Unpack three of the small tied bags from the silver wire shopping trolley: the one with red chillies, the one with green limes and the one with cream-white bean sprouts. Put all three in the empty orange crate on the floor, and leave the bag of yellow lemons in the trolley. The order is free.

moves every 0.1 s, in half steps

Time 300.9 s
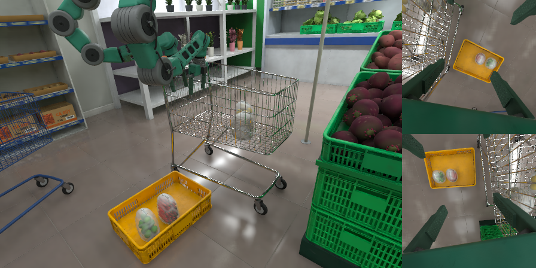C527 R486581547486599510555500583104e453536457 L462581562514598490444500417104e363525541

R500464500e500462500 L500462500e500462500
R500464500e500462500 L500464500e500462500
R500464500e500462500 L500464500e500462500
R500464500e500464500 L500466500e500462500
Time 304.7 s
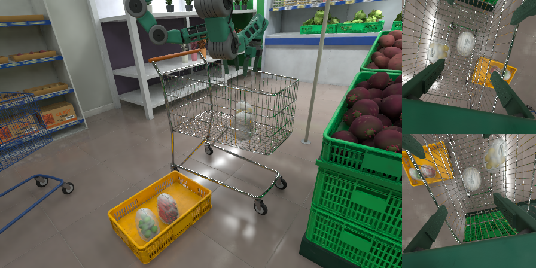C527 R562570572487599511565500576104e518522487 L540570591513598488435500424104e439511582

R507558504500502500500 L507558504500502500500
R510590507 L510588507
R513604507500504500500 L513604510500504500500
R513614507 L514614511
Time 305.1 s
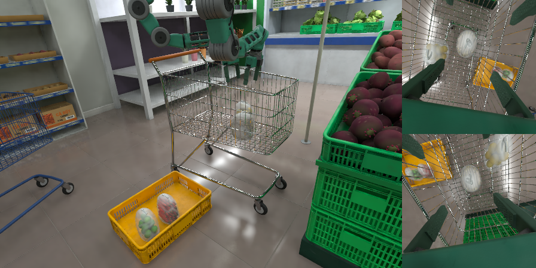C527 R563585573487599511566500575104e519524488 L542585592512598488434499425104e442514582

R513614507501504499500 L513616510
R511616505 L511616508501502499500
R509614506501504499500 L510614507501504499500
R507616504 L509616506
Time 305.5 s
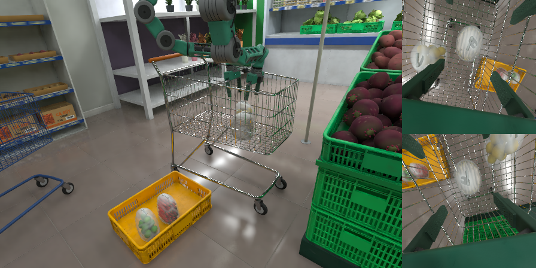C527 R565608575487599511568500574104e521526491 L544608594512599488432499427104e448519583

R507612504 L507612507
R506594503 L504594504
R504572501 L501570501
R503540500 L500540500
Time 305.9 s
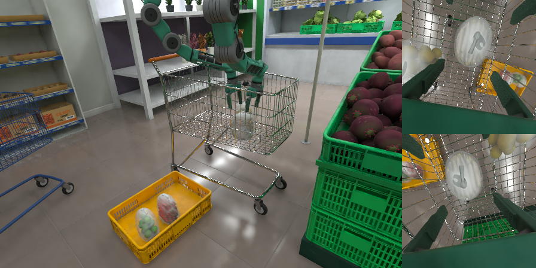C527 R567628575488599511568500573104e525528497 L545627594512599488432499427104e455522585

hold
hold
hold
R499500501
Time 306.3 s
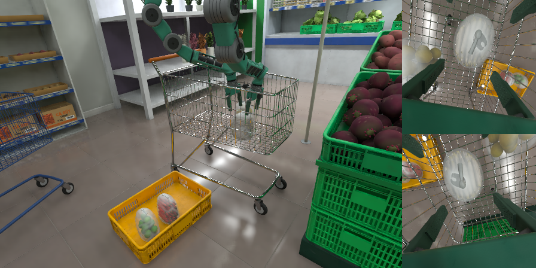C527 R567629575488599512568500573104e525528497 L545629594512599488432500427104e456522585

R499518501 L500518500
R497550500501498501500 L497550500499498499500
R497576500 L494578500499496499500
R499584501500496500500 L494586500
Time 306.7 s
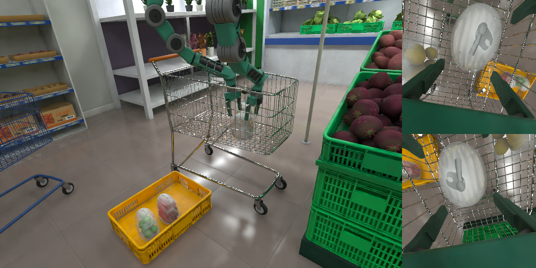C527 R566640575487598512567500574104e527528501 L545640594513598488433499426104e460523586

R501580501 L499582501
R503574500 L499576501
R500560500 L500560500
R496536504 L504536496
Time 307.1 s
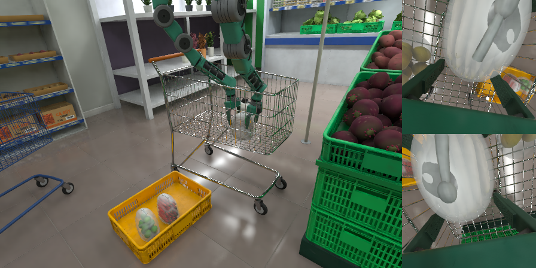C527 R566654575487599512567500575104e535526511 L545654595513598488433500426104e471523588

R490518507 L508518491
R487506510 L511506488
R486502512 L513502487500498500500
R485500513 L514498488
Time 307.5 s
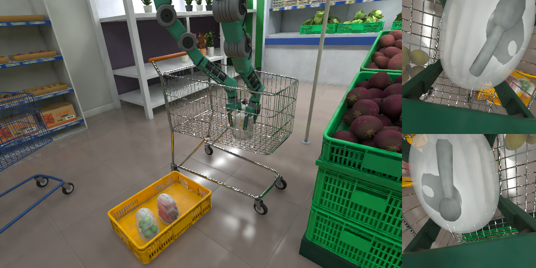C527 R564655577488599511566500575104e536525514 L546655593513598488434500425104e476523589

R487498513501500501460 L514500488500500500490
R488498516503500503490 L515500487499500499490
R489500514503500503490 L514500488497502497490
R490500513503500503490
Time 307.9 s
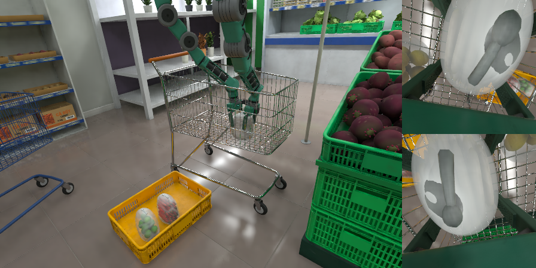C527 R563655578489599510567500575104e535525515 L547655592511599490434500425104e478522588

R490500513504500504500
hold
hold
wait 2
R485494516 L517494486
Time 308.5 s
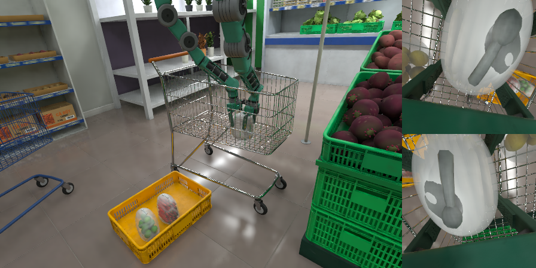C527 R563655578488599510567500575102e535525515 L547655592512599489434500425102e478522588

R481486520 L521486481
R481468520 L524468481
R486444523 L528444483
R496416530 L538412489
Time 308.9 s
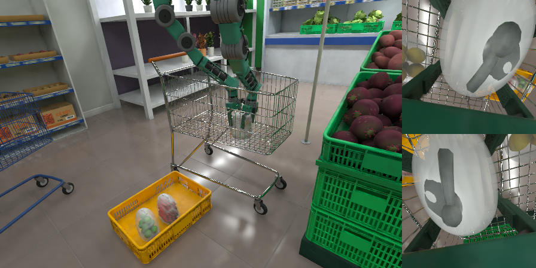C527 R561651576489599507567502575103e532527510 L545652591508599490434498425102e473523587

R499398530 L539392491
R493384527 L537378488
R491380524 L532374484494502489500
R492378523 L532370484
